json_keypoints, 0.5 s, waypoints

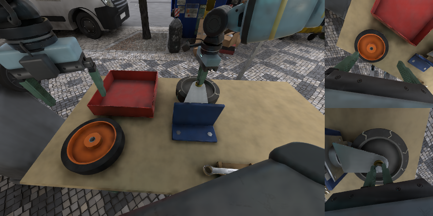R 567 -302 129, 1 0 -100, 98 -20 0, 18. L 477 123 229, 0 0 -100, 0 -100 0, 110. Base. Camera 214 -22 425, 63 -19 -76, -29 -96 0
{"right": {"points": [566.7, -302.2, 249.1, 548.7, -297.9, 129.1, 585.9, -305.4, 129.2]}, "left": {"points": [477.0, 123.5, 349.2, 477.1, 58.5, 229.2, 477.0, 188.5, 229.1]}, "base": [0.0, 0.0, 0.000]}

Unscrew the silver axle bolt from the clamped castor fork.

{"right": {"points": [566.9, -302.6, 250.2, 560.0, -308.3, 130.1, 574.9, -295.0, 130.3]}, "left": {"points": [477.1, 123.6, 349.2, 477.2, 58.5, 229.2, 477.1, 188.5, 229.1]}, "base": [0.1, 0.0, 0.000]}
